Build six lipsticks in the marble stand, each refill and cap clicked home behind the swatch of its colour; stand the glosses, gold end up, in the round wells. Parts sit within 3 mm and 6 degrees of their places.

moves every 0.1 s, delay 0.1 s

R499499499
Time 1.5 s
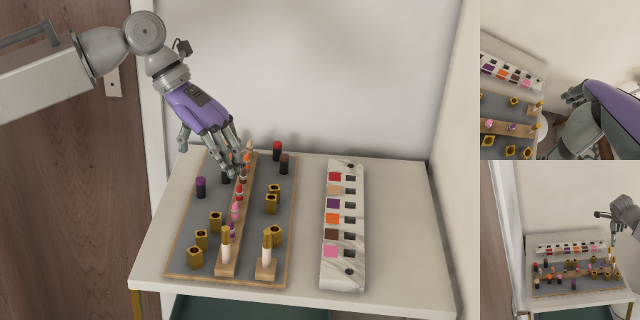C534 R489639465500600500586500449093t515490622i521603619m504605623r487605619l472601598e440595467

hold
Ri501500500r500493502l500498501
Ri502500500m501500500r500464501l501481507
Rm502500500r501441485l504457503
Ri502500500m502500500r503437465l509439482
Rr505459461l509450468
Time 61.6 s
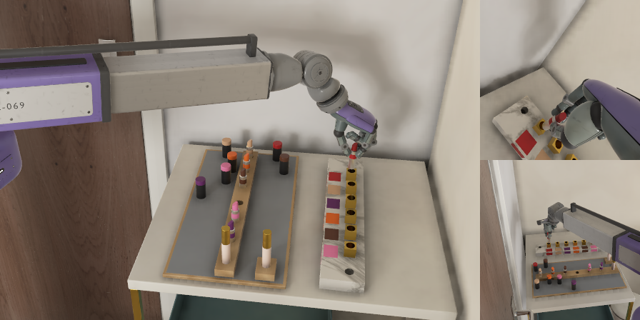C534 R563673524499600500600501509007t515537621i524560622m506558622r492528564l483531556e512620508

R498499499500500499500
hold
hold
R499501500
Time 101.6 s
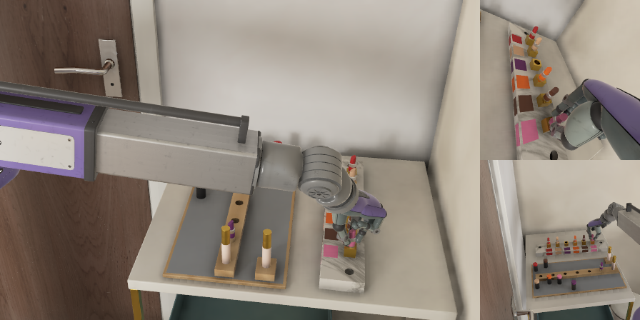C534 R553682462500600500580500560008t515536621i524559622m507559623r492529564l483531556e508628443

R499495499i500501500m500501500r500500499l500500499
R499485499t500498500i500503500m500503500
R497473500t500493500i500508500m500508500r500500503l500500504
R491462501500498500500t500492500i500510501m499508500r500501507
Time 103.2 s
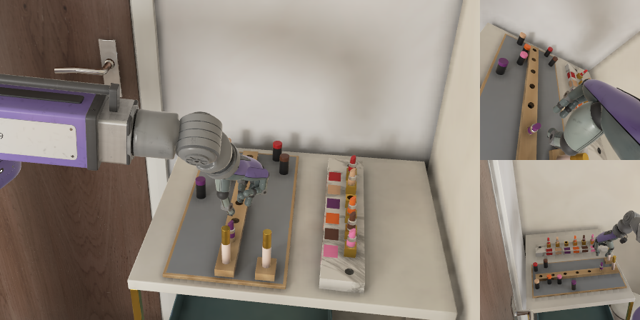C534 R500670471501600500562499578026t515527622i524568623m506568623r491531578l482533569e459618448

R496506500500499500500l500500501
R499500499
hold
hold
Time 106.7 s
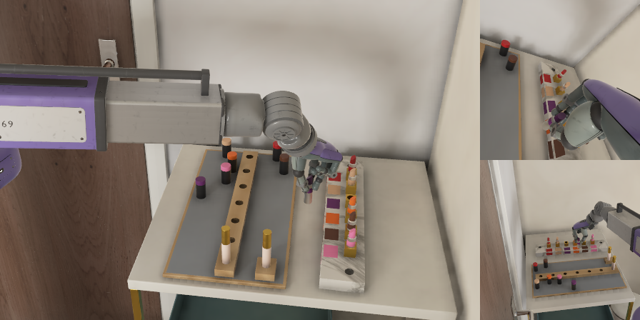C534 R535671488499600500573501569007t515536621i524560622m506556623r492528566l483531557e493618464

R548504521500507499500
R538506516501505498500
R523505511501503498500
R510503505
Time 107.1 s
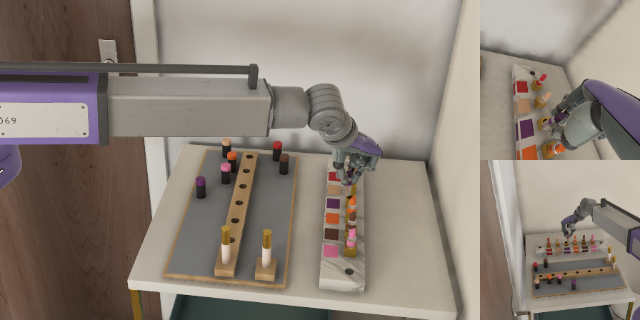C534 R556673497499600500579501562007t515536621i524560622m506556622r492528565l483531557e512620473

R501500500
hold
hold
hold
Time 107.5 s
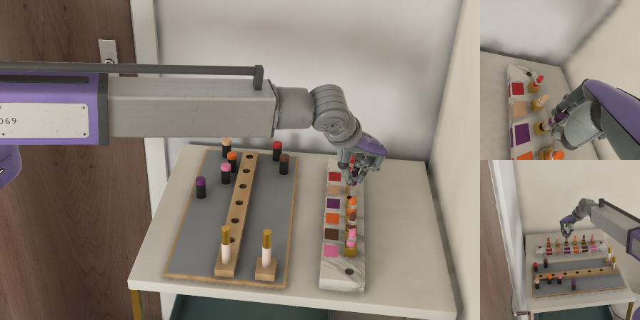C534 R559674499500600500580500561007t515536621i524560622m506556622r492528565l483531557e514621475

R499501500
R499504500
R499505500
R499504500
R499504499
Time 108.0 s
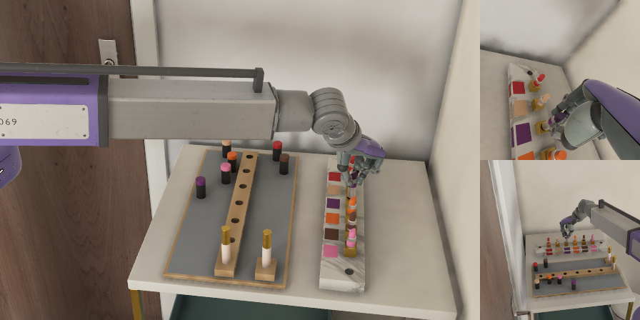C534 R559675499500600500580500561007t515536621i524560622m506556622r492528565l483531557e514623475

R499504499
R499504499
R499504500
hold
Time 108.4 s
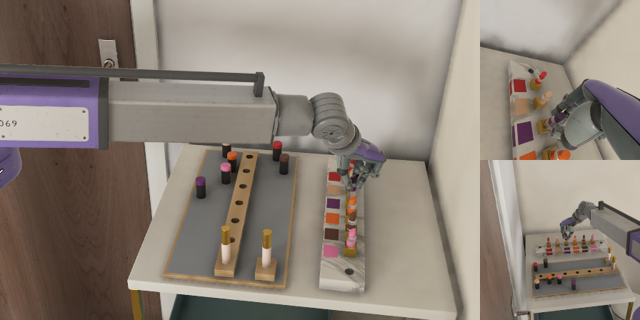C534 R559678499500600500580500561007t515536621i524560622m506556622r492528565l483531557e514625475

R499500499
hold
hold
Rt501512496i498492498r500501498
R499500500t502519492i497488497m499490496
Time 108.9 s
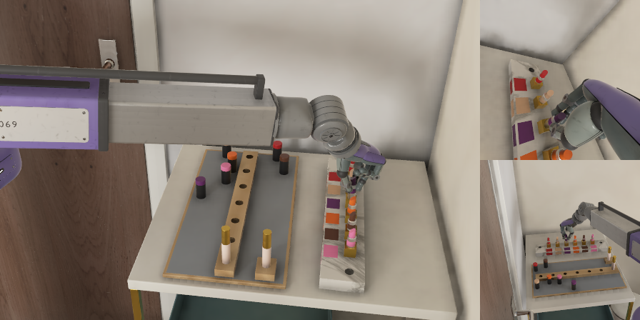C534 R559679499500600500580500561007t515536621i524560622m506556622r492528565l483531557e514625474

R499504500t502524489i497485496m499488494
R499506499t502525488
R499506499t503527488i497484495m500487494
R499505499t502519492i498489496m500491496r500500498
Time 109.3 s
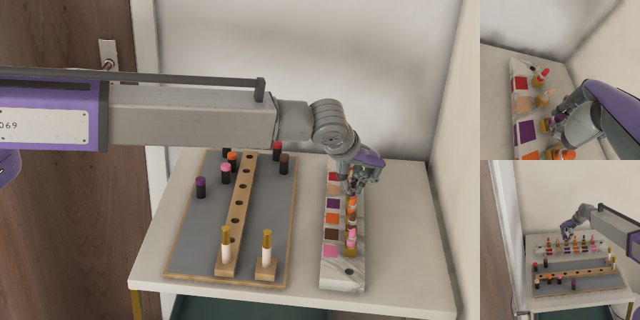C534 R559681499500600500580500561005t514537621i524559622m505554622r492529564l483531556e514627475

R499505499i498489497m500492497
R499506499t501521491
R499508499t502524490i497487496m499491496
R499510500t502526488i497486495m499489494
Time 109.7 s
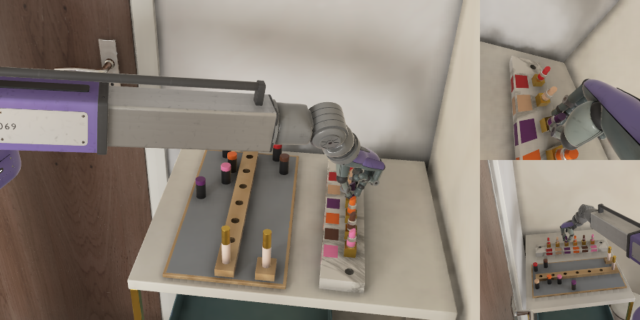C534 R559682499500600501580499560005t515536622i524559622m507554623r492529564l483531556e515628474

R499511500t502527487i497485495
R499512499t504528486i498487496m498487493
hold
R498511500
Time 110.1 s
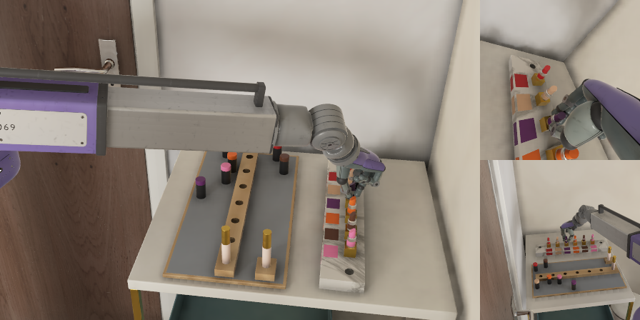C534 R560683498501600501580499560005t517537621i524560622m509554622r492529564l483531556e515629474

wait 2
R498508501t501521491i498489497m497490495r500500499
R498505501t500507497i499496499m499497498
R498503501t500499500i500501500m501500500r499500500l500500499
R498501500t501499500m502502500r499500500l500500499
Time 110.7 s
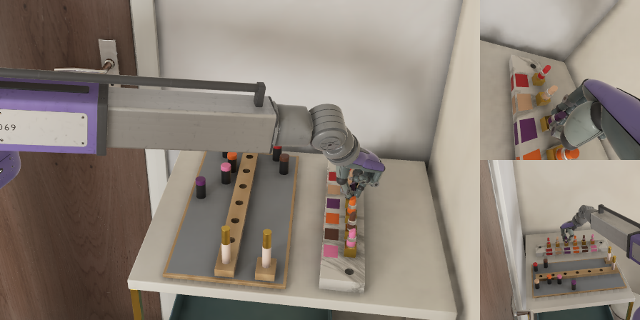C534 R559683498501600500580499560005t516537621i525561623m507553621r492529564l483531556e515629474

R498498500t501499500i500501500r500500499l500500501
R498494500m501503501r501500500l500500501
R498484501t500497500i500502501m501505501
R497473502t500493500i499506500m500512501r500500503l500500502
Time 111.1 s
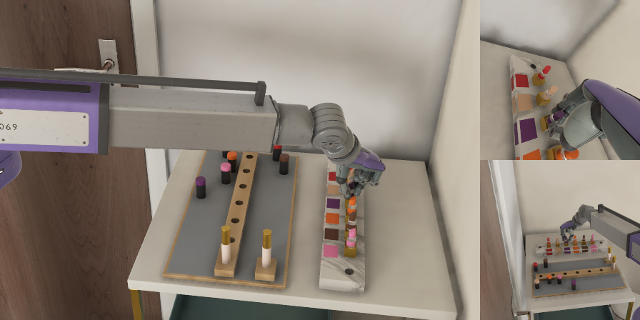C534 R559682498500600500580500561009t517534621i525563623m509555622r492529564l483531556e514628474

R490464511t499490500i499509500m499517500l500500508
R482462523i499506500m498513501r499501509l500500510
R473471537t499496500i500502499m498506500l500500506
R466484548l500500506
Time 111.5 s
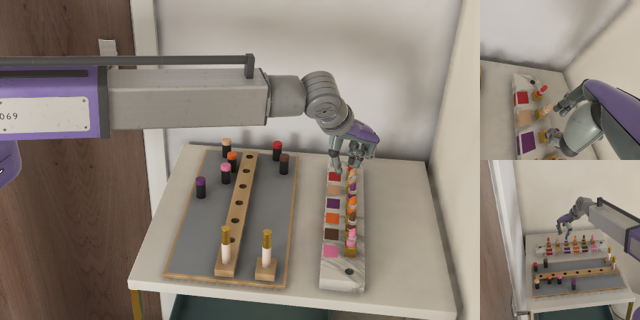C534 R555668505500600500580500561030t516525621i524571624m508571623r492529571l482531564e511617479

R462494552t499500501m499499500r500501503l500500504
R460498554r500501503l500500504
R461503553r500501503l500501502
R462508552l500501502
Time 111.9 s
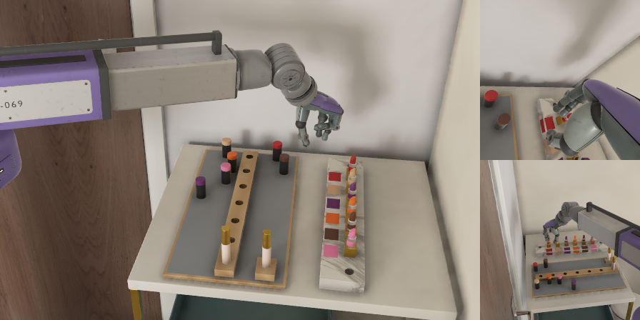C534 R541666525500600500580500560030t515525622i524570623m507570623r492530576l482531568e497614496

R465516548
R468522543l500501502
R477526530
R486525518
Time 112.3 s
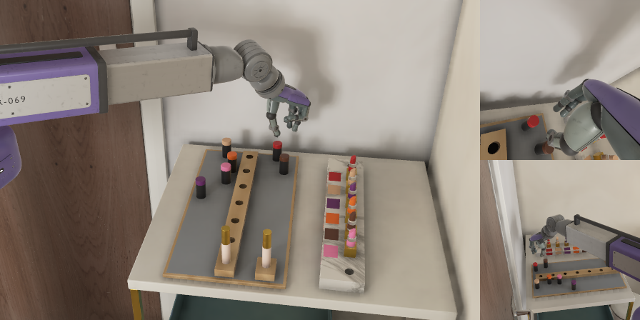C534 R526673547500600500580500561030t515525622i524570623m506570623r492531578l482532570e484619514

R494516507
hold
hold
R500499499
